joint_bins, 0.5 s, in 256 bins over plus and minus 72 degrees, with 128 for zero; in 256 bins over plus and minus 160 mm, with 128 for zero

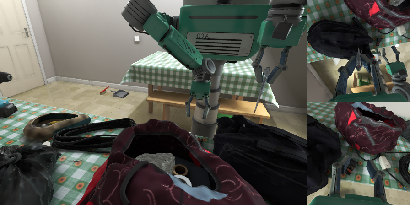R joints 103 3 52 124 33 88 137, 453 -35 116, 82 3 -58, 3 -100 -1, 46. L joints 142 3 30 91 -24 -58 36, 522 127 291, 0 0 -100, 0 -100 0, 11. Torso joints 322. Base. Camera 1013 -6 421, -85 -30 -43, -33 94 1

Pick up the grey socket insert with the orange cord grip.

113 115 130 107 139 142 137 100 128 128 128 128 128 128 128 0 128 128 128 128
